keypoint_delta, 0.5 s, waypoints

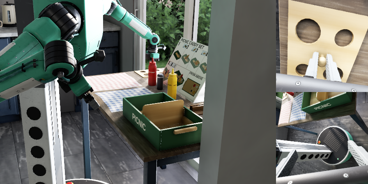R -155 337 963, 18 66 73, 55 54 -63, 110. L 99 606 2175, -1 100 0, 40 0 -92, 16. Base. Camera 630, 0 33 94, 100 -1 0

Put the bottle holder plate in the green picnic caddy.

R500500500500500500499500499 L488438507495500516509501486 B500500500
